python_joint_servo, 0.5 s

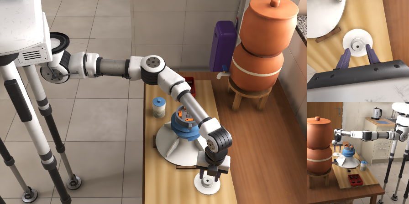R joints 14 90 100 63 85 82 -138, 702 -453 66, -1 1 -100, 88 -47 -1, 44. Torso joints 627. Camera 326 -967 1078, 20 67 -72, 96 -29 1
arm.servo_j([0.236, 1.572, 1.746, 1.094, 1.484, 1.425, -2.407])
arm.gripper.move(0.044)
torso.move(0.627)

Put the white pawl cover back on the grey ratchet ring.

arm.servo_j([0.238, 1.558, 1.755, 1.092, 1.494, 1.406, -2.409])
